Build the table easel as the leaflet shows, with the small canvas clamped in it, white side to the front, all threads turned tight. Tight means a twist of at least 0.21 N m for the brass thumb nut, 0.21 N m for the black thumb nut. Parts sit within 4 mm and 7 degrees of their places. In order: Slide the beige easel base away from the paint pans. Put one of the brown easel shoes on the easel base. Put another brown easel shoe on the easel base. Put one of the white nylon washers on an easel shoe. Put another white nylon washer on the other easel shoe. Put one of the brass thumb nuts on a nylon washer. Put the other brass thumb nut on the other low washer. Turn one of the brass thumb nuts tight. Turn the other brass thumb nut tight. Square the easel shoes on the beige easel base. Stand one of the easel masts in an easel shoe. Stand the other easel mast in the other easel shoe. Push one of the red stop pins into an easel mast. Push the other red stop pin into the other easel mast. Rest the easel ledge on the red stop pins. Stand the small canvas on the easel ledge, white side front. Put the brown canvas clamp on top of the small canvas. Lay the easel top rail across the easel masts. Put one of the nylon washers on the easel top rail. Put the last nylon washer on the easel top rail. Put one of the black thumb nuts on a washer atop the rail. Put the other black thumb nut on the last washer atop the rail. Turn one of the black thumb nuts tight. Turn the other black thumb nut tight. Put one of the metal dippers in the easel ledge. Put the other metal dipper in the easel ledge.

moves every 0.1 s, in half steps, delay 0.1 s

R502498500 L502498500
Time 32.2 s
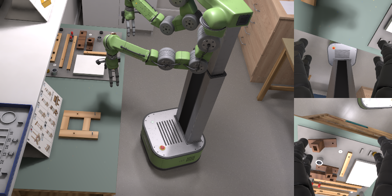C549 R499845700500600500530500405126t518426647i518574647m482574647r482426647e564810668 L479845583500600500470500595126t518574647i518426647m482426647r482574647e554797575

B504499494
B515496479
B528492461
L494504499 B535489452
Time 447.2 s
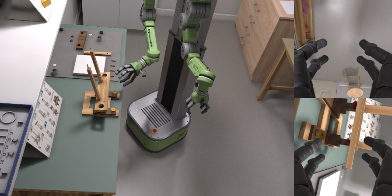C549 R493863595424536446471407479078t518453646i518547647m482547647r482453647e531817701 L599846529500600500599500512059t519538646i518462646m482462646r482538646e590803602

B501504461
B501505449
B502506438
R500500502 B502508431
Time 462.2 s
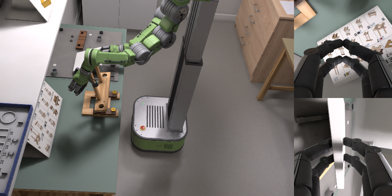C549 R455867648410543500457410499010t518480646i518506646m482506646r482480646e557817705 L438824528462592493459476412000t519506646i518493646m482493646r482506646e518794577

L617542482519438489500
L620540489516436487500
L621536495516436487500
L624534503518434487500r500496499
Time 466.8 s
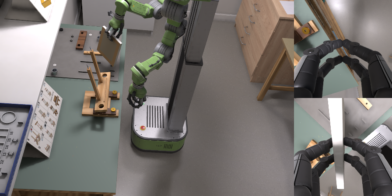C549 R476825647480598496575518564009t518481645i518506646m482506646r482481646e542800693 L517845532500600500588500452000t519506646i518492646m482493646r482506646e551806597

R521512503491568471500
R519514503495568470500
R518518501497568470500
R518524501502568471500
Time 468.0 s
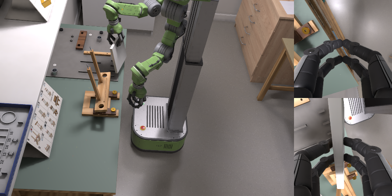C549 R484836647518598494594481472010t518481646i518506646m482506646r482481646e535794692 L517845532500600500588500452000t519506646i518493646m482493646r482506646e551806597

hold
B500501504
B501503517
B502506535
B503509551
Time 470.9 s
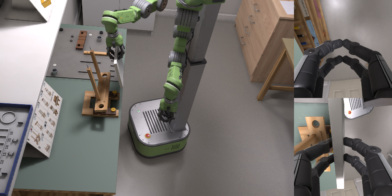C549 R486812590519598501598481503010t518481646i518506646m482506646r482481646e516771651 L557845511500600500598500482000t519506646i518493646m482493646r482506646e570806583

R428474414498502500500e436454413
R414502430e432470426 Le500502498
R418524456
R430532481
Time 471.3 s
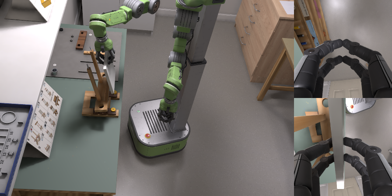C549 R472806571520598502598480502010t518481646i518506646m482506646r482481646e503759633 L557845511500600500598500482000t519506646i518493646m482493646r482506646e570806583

R459528498 Lr500497499
hold
hold
Lm500503499
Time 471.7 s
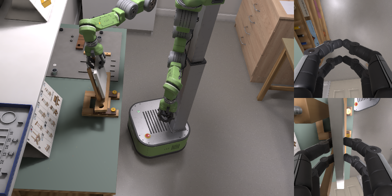C549 R462811568520598501598480502010t518481646i518506646m482506646r482481646e496759629 L557845511500600500598500482000t519506646i518493646m482493646r482506646e570806583

R501500504
hold
R496502503498500502500
R494508499499500506500
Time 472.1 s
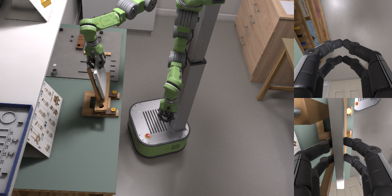C549 R462811568519598500598481502010t518481646i518506646m482506646r482481646e496759629 L557845511500600500598500482000t519506646i518493646m482493646r482506646e570806583

R494512499499500508500
R498514498499500506500
R502518502 Li500503498
R505518503
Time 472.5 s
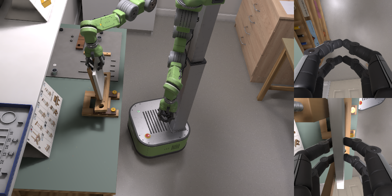C549 R460814567515599500599485502010t518481646i518506646m482506646r482481646e497762629 L557845511500600500598500482000t519506646i518493646m482493646r482506646e570806583

R505516503
R501512504499500496500 Li500503499
R497504505
R497500505500500498500
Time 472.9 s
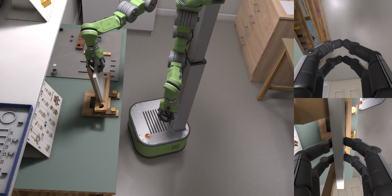C549 R461818567516599500599484502010t518481646i518506646m482506646r482481646e497764629 L557845511500600500598500482000t519505646i518492646m482493646r482506646e570806583

hold
hold
Rt500518492i500473484m500473483r500528487
Rt500507498i500489495m500489495r500511497 Li500504499
Rt500499500i500501500m500501500r500500501
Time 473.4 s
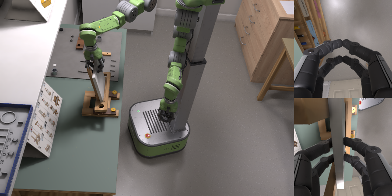C549 R460818567517599500599483502010t518480646i518506646m482506646r482480646e496763629 L557845511500600500598500482000t519505646i518492646m482493646r482506646e570806583

Rt500499500i500501500r500499500
Rt500498500i500501500m500501500r500499500 Lm500504498r500496498
Ri500501499m500501499r500498499
Rt500495500i500506500m500506500r500496500
Rt500491500i500517499m500517499r500491499
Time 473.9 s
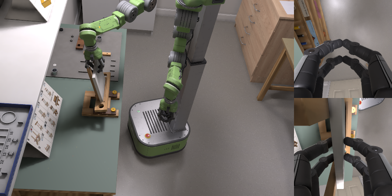C549 R460818567517599500599483502015t518478646i518509647m482508646r482478647e496763629 L557845511500600500598500482000t519506646i518493646m482493646r482506646e570806583

Ri500519500m500518500r500492500
R503498504t500496500i500514500r500496500
R503496504t500501501m500507501r500501501
R496474503t500503500i500502500r500503500
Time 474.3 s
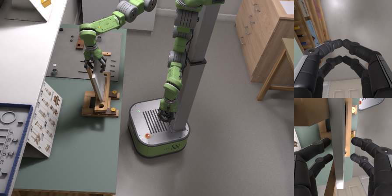C549 R460818567517599500599483502040t518469646i518525646m482525646r482470646e496764629 L557845511500600500598500482000t519506646i518493646m482493646r482506646e570806583

R492450503t500503500
R498436502t500502500 Lr500497499
R513436504 Lm500503499
R547446505e525472504
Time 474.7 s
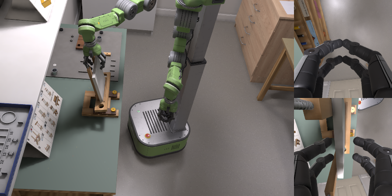C549 R459810567517599500599483502039t518473646i518527646m482527647r482473646e495758629 L557845511500600500598500482000t519506646i518493646m482493646r482506646e570806583

R582460505
R596470505
R586476505
R555484503
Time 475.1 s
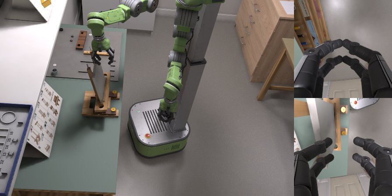C549 R472801567516599499599484502038t518473647i518527646m482527647r482473646e504756631 L557845511500600500598500482000t519506646i518493646m482493646r482506646e570805583

hold
R502500502
hold
R501500506t500497500i500502500m500502500r500498500
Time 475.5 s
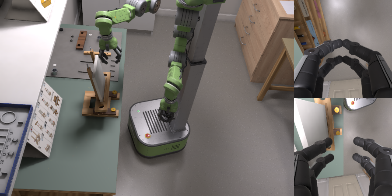C549 R479799567516599500599484502038t518473647i518527646m482527647r482473646e507755632 L557845511500600500598500482000t519506646i518493646m482493646r482506646e570805583

R502502526500500502500t500492500i500508500m500508500r500492500
R500508553501500504500t500489500i500510500m500511500r500489500
R497522583499502508500m500509500
R490536607500502510500i500505500
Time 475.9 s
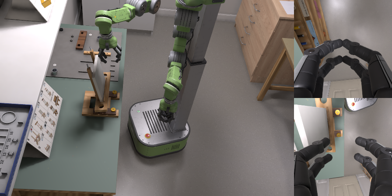C549 R479800572515599500599485502050t518466647i518533646m482533647r482467646e509757636 L557845510500600500598500482000t519506646i518493646m482493646r482506646e570805583

R488544617502502510500
R486546618504502510500
R484548616504502510500e528560577 Le500498498
R482550616504502510500 Lm500504498
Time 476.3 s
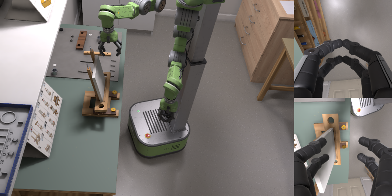C549 R476808595508600499600492501059t518462647i518537646m482538647r482462646e516767654 L557845511500600500598500482000t519506646i518493646m482493646r482506646e570805583

R480550615501502508500
R476550615501500508500
R474552615503500508500
R471552614503502508500
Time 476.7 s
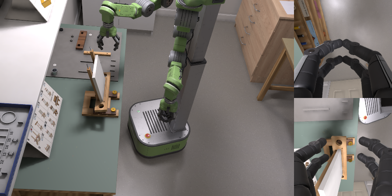C549 R471818618501600499600499500060t518462647i518538646m482538647r482462646e522781670 L557845511500600500598500482000t519506646i518493646m482493646r482506646e570805583

R467554611501502508500
R465554611501502508500
R462554607503502508500
R460554606503502508500
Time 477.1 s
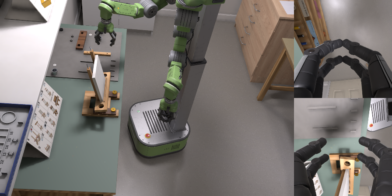C549 R464830641496600499600504498060t518462647i518538646m482538647r482462646e528790681 L557845511500600500598500482000t519506646i518493646m482493646r482506646e570805583

R456554606501500508500
R454554604501500508500
R451554603501502508500
R449554599501502508500
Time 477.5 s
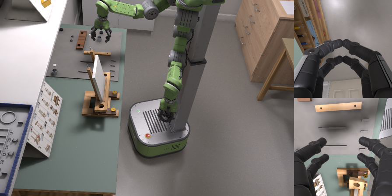C549 R454841663491600500600509498060t518462647i518538646m482538647r482462646e531797686 L557845511500600500598500482000t519506646i518493646m482493646r482506646e570805583

R443554598501502508500 Lm500503499
R440554596
R438554595501500506500
R438556593
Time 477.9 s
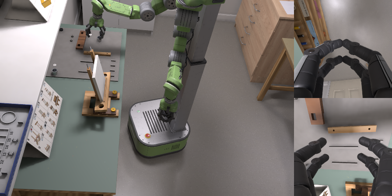C549 R443853683488599500599512496060t518462647i518538646m482538647r482462646e526802688 L557845511500600500598500482000t519506646i518493646m482493646r482506646e570805583

R436556593
R433554591
R431556588
R432556584
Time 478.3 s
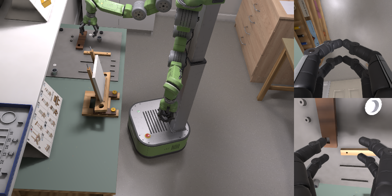C549 R429865702487599500599513497060t518462647i518538646m482538647r482462646e514803693 L557845511500600500598500482000t519506646i518493646m482493646r482506646e570805583

R444548568
R459538549
R478520528
R493504509
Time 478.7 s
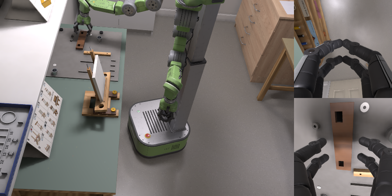C549 R417876717487599500599513497060t518462647i518538646m482538647r482462646e500802699 L557845511500600500598500482000t519506646i518493646m482493646r482506646e570805583

hold
hold
hold
Lm500504499
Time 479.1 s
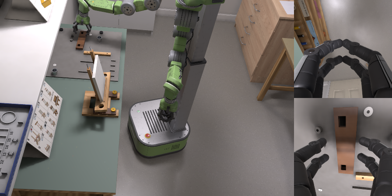C549 R416876718486599500599514497060t518462647i518538646m482538647r482462646e499802700 L557845511500600500598500482000t519506646i518493646m482493646r482506646e570805583

R500500498 Lr500496499
hold
R502500498
Lm500504498r500496498
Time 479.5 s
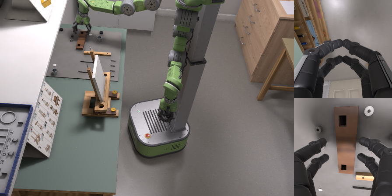C549 R416876718486599500599514497060t518462647i518538646m482538647r482462646e499802700 L557845511500600500598500482000t519506646i518493646m482493646r482506646e570805583

hold
hold
R502516500
R502534500
R504544499
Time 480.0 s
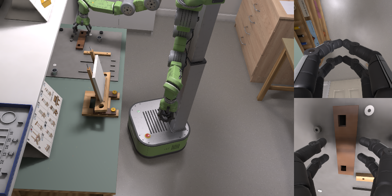C549 R416879717486599500599514497060t518462647i518538646m482538647r482462646e499802700 L557845511500600500598500482000t519506646i518493646m482493646r482506646e570805583

R502542500
R502538500
R502528500 Lm500503498
R502514500
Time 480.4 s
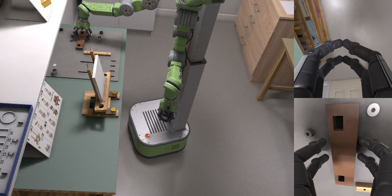C549 R416888717486599500599514497060t518462647i518538646m482538647r482462646e497803700 L557845511500600500598500482000t519506646i518493646m482493646r482506646e570805583

R502504500
Lr500497499
R502498502500502500500
R502498502t500505500i500495500m500495500r500505500
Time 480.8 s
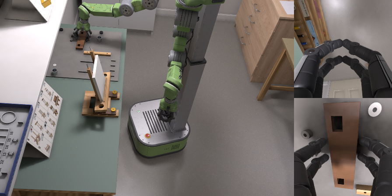C549 R416889717486599500599514497060t518462647i518538646m482538647r482462646e497804700 L557845511500600500598500482000t519506646i518493646m482493646r482506646e570805583

hold
Rt500505500m500495500
Rt500505500i500495500m500495500r500505500
Rt500505500i500495500m500495500r500505500
Rt499500500i500499500m500499500
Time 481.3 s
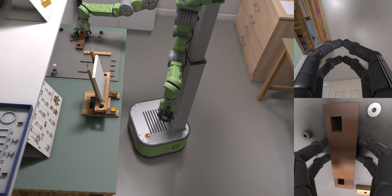C549 R416889717486599500599514496049t518467647i518533646m482533647r482467646e497804700 L557845511500600500598500482000t519506646i518493646m482493646r482506646e570805583

Rt500505499i500493499m500492499r500507499 Lm500504499
Rt500515496i500478495m500478494r500521495
Rt500525492i500466488m500465487r500533488
Rt500526491i500463486m500463485r500536486
Ri500464486
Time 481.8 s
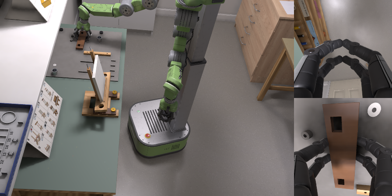C549 R416889717486599500599514496045t518469646i518531646m482531646r482470646e497804700 L557845511500600500598500482000t519506646i518493646m482493646r482506646e570805583

R502498500
Rr500534487
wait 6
R502478500
R501456494
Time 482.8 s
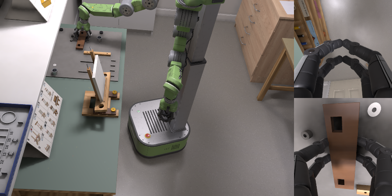C549 R416889717486599501599514496045t518470646i518531646m482531646r482470646e497804700 L557845511500600500598500482000t519506646i518493646m482493646r482506646e570805583

R492442465500498498500
R485438429499496496500
R479432406
R481432394501498496500
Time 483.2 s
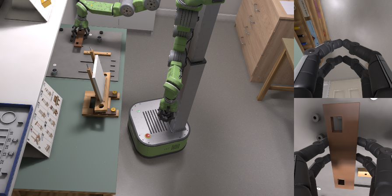C549 R414877707487599500599513498045t518470646i518531646m482531646r482470646e497802697 L557845511500600500598500482000t519506646i518493646m482493646r482506646e570805583

R489432388
R493430390
R501430391500500498500
R507430392
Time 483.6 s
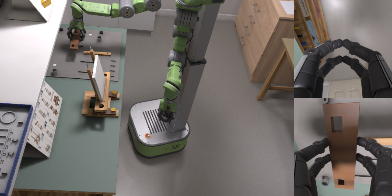C549 R411863684489599502599511498045t518470646i518531646m482531646r482470646e496798688 L557845511500600500598500482000t519506646i518493646m482493646r482506646e570805583

R512428393500502500500
R514426395500504502500 Li500503498
R514424397499504506500
R516424396499504508500
